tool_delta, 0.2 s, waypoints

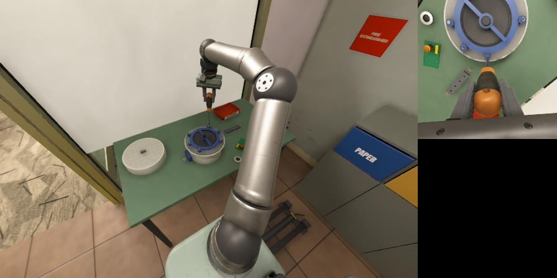R 2 424 671, 0 100 0, -98 0 21, 31. Base. Camera 723, 0 73 68, 100 0 0

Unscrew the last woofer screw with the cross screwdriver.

R498497483500502511490
